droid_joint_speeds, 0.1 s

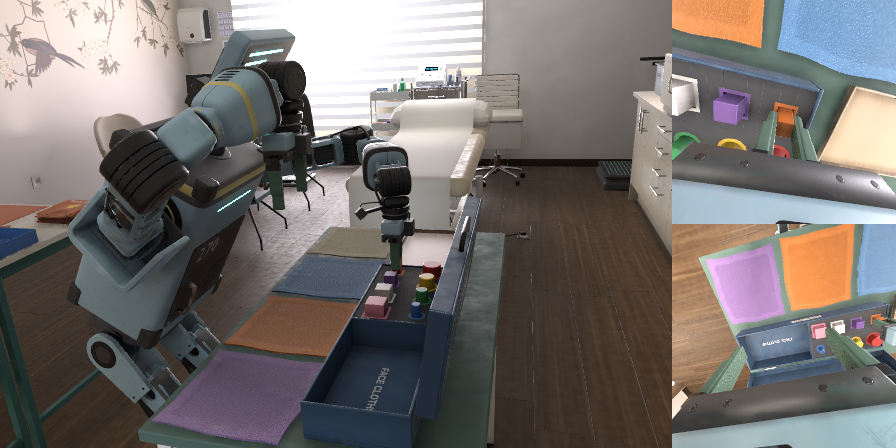R joints 159 42 -89 108 -53 106 -109, 390 -186 367, 0 0 -100, 0 100 0, 110. L joints 128 33 -101 99 -84 83 -115, 518 146 96, 0 0 -100, 0 100 0, 20. Torso joints 373. Base. Camera 796 -1159 654, -30 90 -32, 95 29 -7

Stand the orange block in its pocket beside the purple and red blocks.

[0.00, 0.00, 0.00, 0.00, 0.00, 0.00, 0.00, 0.00, -0.03, 0.00, -0.01, 0.00, -0.03, -0.03, 0.00, 0.87, 0.000, 0.000, 0.000, 0.00]
